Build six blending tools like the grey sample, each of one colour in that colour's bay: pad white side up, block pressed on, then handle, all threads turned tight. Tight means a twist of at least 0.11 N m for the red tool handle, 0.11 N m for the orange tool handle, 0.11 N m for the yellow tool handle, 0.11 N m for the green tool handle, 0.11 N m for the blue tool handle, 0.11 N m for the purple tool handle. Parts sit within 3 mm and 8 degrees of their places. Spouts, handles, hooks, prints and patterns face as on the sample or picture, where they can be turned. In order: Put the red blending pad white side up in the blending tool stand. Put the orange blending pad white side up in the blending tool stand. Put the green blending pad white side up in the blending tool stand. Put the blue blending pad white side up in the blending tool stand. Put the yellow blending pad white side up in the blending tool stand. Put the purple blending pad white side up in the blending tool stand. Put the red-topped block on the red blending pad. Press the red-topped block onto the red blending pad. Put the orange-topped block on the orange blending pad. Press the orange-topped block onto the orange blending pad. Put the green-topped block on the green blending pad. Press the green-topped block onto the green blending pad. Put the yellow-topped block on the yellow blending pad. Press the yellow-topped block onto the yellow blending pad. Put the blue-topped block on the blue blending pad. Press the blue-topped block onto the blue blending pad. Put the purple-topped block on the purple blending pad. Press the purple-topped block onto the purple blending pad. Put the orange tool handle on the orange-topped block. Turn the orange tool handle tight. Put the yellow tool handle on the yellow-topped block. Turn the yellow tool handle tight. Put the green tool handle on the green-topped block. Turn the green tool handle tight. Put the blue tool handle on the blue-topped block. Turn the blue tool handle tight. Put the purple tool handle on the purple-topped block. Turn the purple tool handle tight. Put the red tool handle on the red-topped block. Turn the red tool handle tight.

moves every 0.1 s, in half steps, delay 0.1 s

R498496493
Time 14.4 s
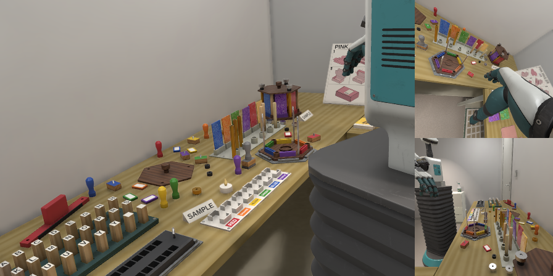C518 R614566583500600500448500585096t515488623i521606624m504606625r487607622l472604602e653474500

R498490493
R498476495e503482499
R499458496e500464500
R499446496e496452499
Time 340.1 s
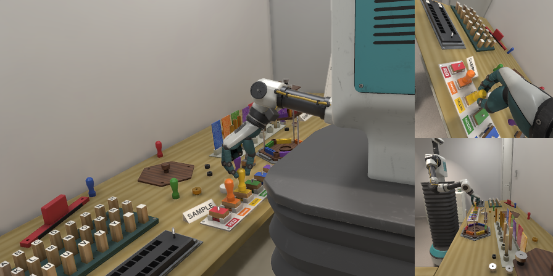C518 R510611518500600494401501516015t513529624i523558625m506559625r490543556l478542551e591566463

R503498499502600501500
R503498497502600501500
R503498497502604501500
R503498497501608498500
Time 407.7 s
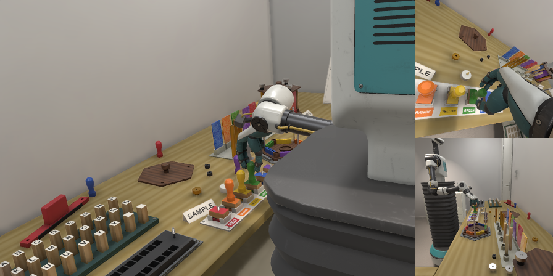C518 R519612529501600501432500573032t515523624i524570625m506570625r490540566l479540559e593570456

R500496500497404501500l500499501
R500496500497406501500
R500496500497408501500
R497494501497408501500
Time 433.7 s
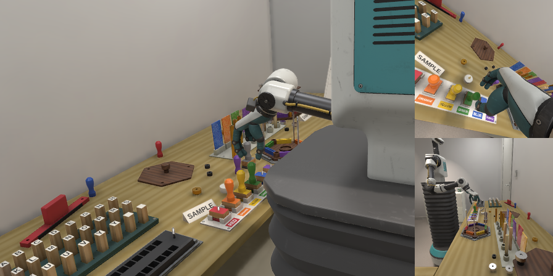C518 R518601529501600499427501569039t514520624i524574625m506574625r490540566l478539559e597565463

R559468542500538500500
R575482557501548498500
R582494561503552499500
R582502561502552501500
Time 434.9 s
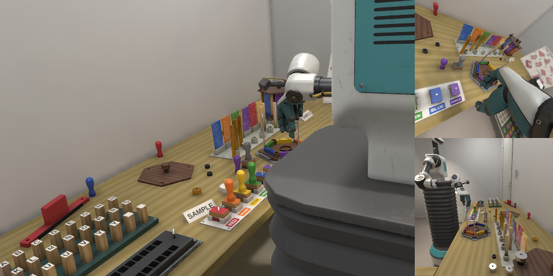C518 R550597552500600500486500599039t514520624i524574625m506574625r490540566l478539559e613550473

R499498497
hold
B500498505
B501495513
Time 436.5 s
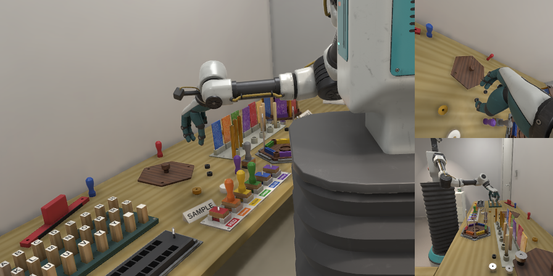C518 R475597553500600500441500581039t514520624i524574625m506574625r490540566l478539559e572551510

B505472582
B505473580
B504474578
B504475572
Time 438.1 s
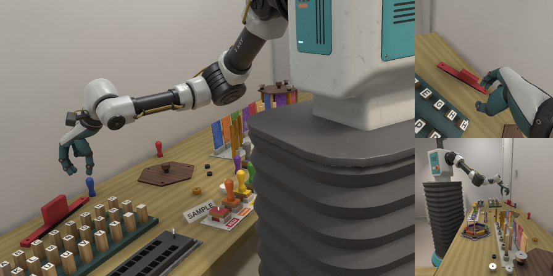C518 R404597513500600500408500540039t514520624i524574625m506574625r490540566l478539559e505551526

R492510588500542500500
R489512602500550500500
R490512607502554501500
R491516607502554501500
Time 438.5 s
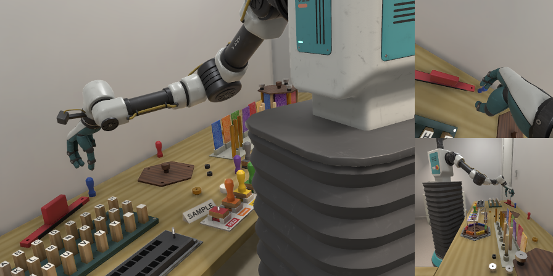C518 R401600535500600500429500570039t514520624i524574625m506574625r490540566l478539559e501548526

R492528599502550501500
R493540585502542501500
R497546550502526501500
R500542517
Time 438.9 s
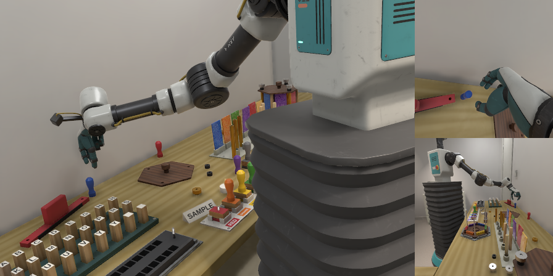C518 R400608553500600500452500588039t514520624i524574625m506574625r490540566l478539559e493551518

R503526499502502501500
R503510497
hold
R503496499500500500500
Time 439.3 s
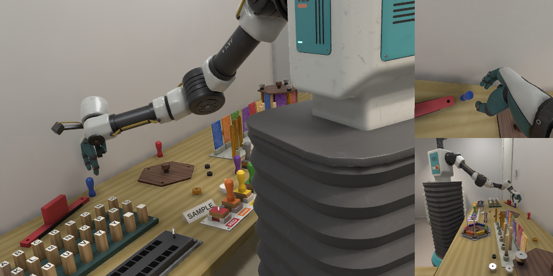C518 R400612553500600500453500588039t514520624i524574625m506574625r490540566l478539559e492552515

hold
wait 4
R504494499
hold
hold
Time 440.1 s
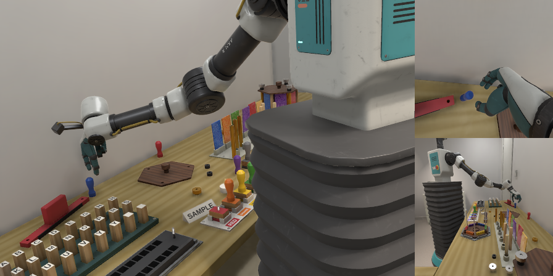C518 R400612553500600500453500588039t514520624i524574625m506574625r490540566l478539559e492552515

hold
R494504487
R487512476
R484520473
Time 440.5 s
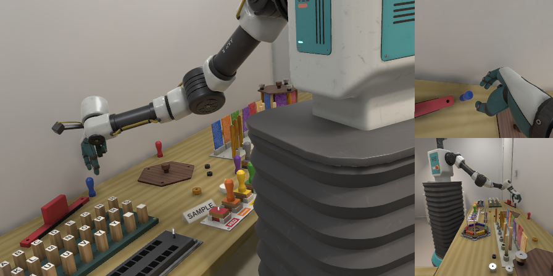C518 R399613552500600500453500588039t514520624i524574625m506574625r490540566l478539559e490553512

R487522478499500502500
R494526487
R501526496
R504516499500500500500
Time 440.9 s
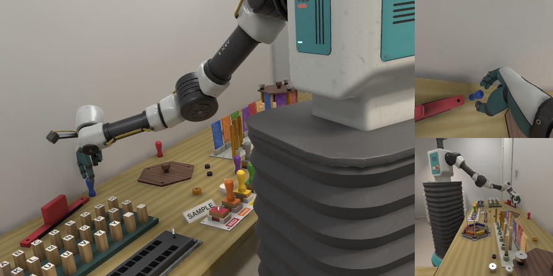C518 R397619549500600499453500588039t514520624i524574625m506574625r490540566l478539559e486554506

hold
hold
hold
Rt501504500i500496500m500495500
hold
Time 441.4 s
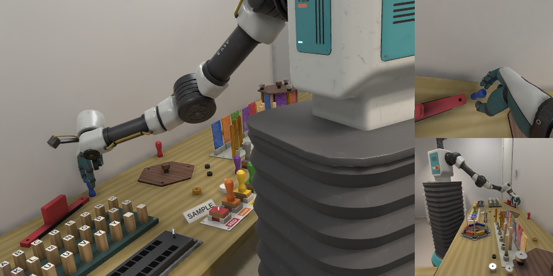C518 R397620549500600500453500588039t514520624i524573625m506574625r490540566l478539559e486554506

Ri500495500m500495500
Rt500503500i500495500m500495500
Rt500503500m500495500
Rt500503500i500495500m500495500
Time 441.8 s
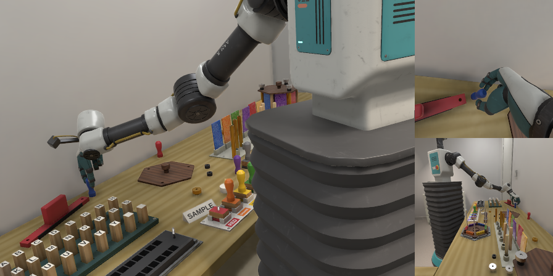C518 R397620549500600500453500588027t515524624i524567625m506567625r490540566l478539559e486554506

Rt500504500i500495500m500495500
Ri500495500m500495500
Rt500504500i500495500m500495500
Rt500499500i500499500m500495500
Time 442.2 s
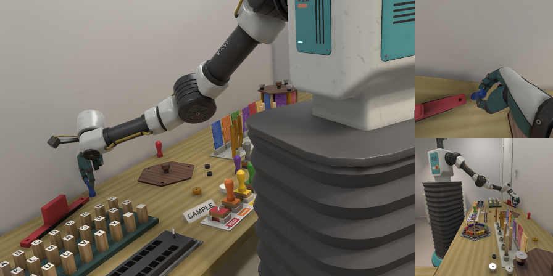C518 R397620549500600500453500588019t515527624i524562626m506561625r490540566l478539559e486554506

Rt500506499i500498499m500498499
R503496497t501516496i499494498m499495497r500500498l501500498
Rt502524492i498490496m499492495r500500497
Rt502517494i498492497m499493496r500500497l501500497
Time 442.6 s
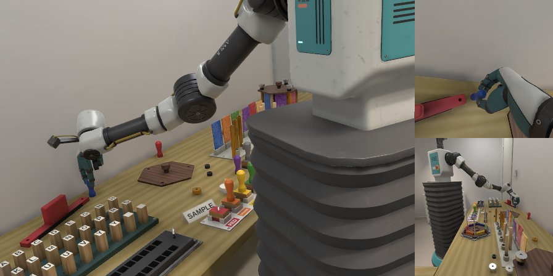C518 R397620549500600500453500588016t515529624i524561625m506560625r490540565l479539558e486554506

Rt502518495i498490497m500491496r500500497
Ri498489497r500500497l500500498
Rt502518495r500500497l500500498
Rt502519494m500490496r500500497l500500498
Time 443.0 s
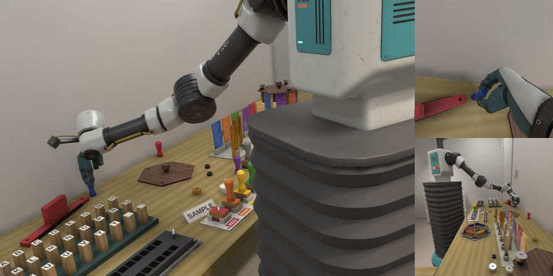C518 R397620549500600500453500588015t515530624i523561625m506559625r490540561l479540555e486554506

Rt502520493r500501497l500501498
R503484499t502521493i499489496m499490496l500501498
R503460499r500501498l500501498
R503440492500490500500t502521493i498488496l500501498
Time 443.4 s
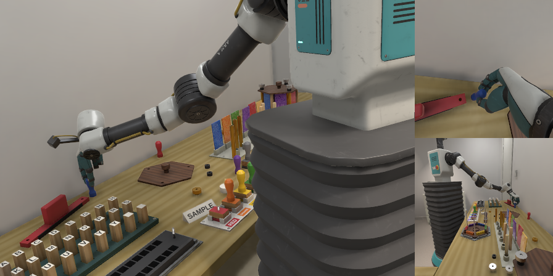C518 R397619549500600499453500588015t515530624i524560625m506559625r490541558l479541553e487554508

R506430477500472500500t502522493m500489495r499501499
R512434460500454500500t502523492r499501499l500501499
R515442446500440500500t502525491i497487495m499488494
R515454440500432500500r500501499
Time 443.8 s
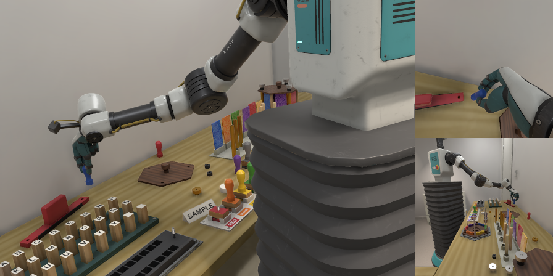C518 R398606543500600500434500575015t515530624i524560626m507559625r490541557l478542551e498550522

R513462439498430499500i498487495r500502499
R511466438498430499500m500489495
R511468438498432499500
R513468439498432499500
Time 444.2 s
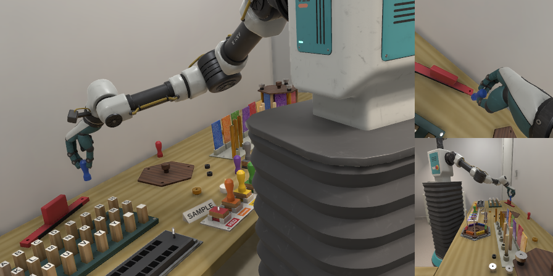C518 R401599530500600500406500534014t515530624i524560625m505559625r490543556l478542551e504538535

R513466439498430499500
R513466441497430501500
R513466441499432502500
R511468445500436500500
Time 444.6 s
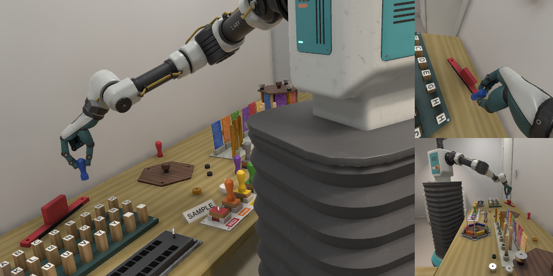C518 R403593518500600500401500485014t514530624i524560625m506559625r490543556l478542551e501519543

R509472450498444499500
R506478464497458501500
R505484480499478502500
hold
